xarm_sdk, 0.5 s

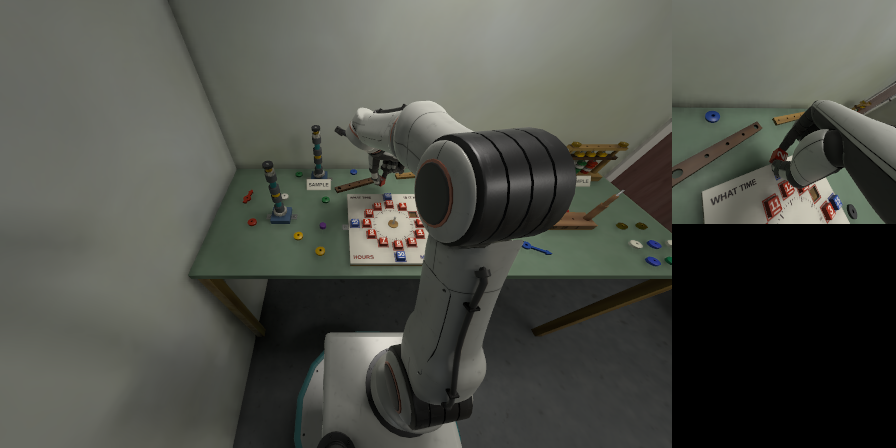R 685 -11 881, 5 -4 -100, 70 -72 6, 8, tips 21 48 176, 22 90 177, 9 64 89, -14 61 80, -31 59 73. Base. Head 0 50. Camera 19 157 1410, 64 0 -77, 0 -100 0
arm.set_servo_cartesian([684.6, -10.7, 880.6, 176.4, -0.5, 44.2])
arm.set_gripper_position(48)
arm.move_thumb(21.1, 48.0, 176.4)
arm.move_index(21.6, 89.8, 177.4)
arm.move_middle(9.5, 64.3, 88.7)
arm.move_ring(-14.1, 60.7, 79.8)
arm.move_little(-31.0, 59.3, 72.7)
base.move(0.0, 0.0, 0.0)
head.move(0.0, 50.0)

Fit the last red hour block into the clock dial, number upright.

arm.set_servo_cartesian([631.1, -69.2, 878.7, 176.5, 0.7, 22.2])
arm.set_gripper_position(0)
arm.move_thumb(22.4, 61.9, 172.4)
arm.move_index(23.5, 76.0, 173.7)
arm.move_middle(9.4, 63.8, 89.3)
arm.move_ring(-14.4, 61.6, 79.3)
arm.move_little(-30.4, 59.2, 72.6)
base.move(0.0, -0.1, 0.0)
head.move(0.1, 50.1)
